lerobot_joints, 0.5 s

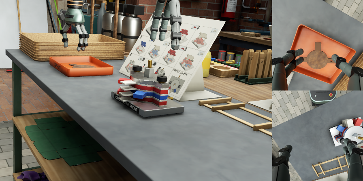R joints 43 -17 72 -13 -115 -84, 599 -108 230, 0 0 -100, 0 100 0, 126, tips 0 -75 146, 12 74 147, -12 74 147. L joints -4 54 93 54 -88 -46, 406 510 107, 0 0 -100, -66 75 0, 70, tips 0 44 144, 12 -43 145, -12 -43 145. Torso joints 813. Base. Camera 367 -870 317, 21 94 -27, 98 -20 9
{"right_j1.pos": 42.9, "right_j2.pos": -16.6, "right_j3.pos": 71.7, "right_j4.pos": -13.4, "right_j5.pos": -115.2, "right_j6.pos": -84.3, "right_grip.pos": 100, "right_thumb_x.pos": 0.0, "right_thumb_y.pos": -74.9, "right_thumb_z.pos": 145.6, "right_index_x.pos": 11.5, "right_index_y.pos": 73.7, "right_index_z.pos": 146.7, "right_middle_x.pos": -11.5, "right_middle_y.pos": 73.7, "right_middle_z.pos": 146.7, "left_j1.pos": -3.9, "left_j2.pos": 54.0, "left_j3.pos": 92.8, "left_j4.pos": 53.9, "left_j5.pos": -87.6, "left_j6.pos": -46.3, "left_grip.pos": 56, "left_thumb_x.pos": 0.0, "left_thumb_y.pos": 44.2, "left_thumb_z.pos": 144.2, "left_index_x.pos": 11.5, "left_index_y.pos": -42.9, "left_index_z.pos": 145.1, "left_middle_x.pos": -11.5, "left_middle_y.pos": -43.1, "left_middle_z.pos": 145.1, "t1.pos": 813.2, "forward.pos": 0.0, "left.pos": 0.0, "turn_left.pos": 0.0}

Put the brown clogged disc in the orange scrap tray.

{"done": true}
